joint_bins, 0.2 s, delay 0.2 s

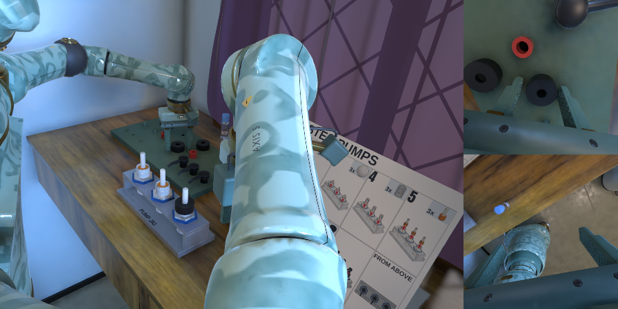R joints 125 53 -82 116 -117 134 -163, 441 -233 283, 0 0 -100, 0 -100 0, 110. L joints 97 63 -94 78 117 -93 -50, 557 461 33, 0 0 -100, -100 6 0, 54. Torso joints 200. Base. Camera 259 -546 614, 37 78 -50, 92 -39 8

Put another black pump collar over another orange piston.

128 128 128 128 128 128 128 255 128 127 128 127 128 128 128 72 128 128 128 128
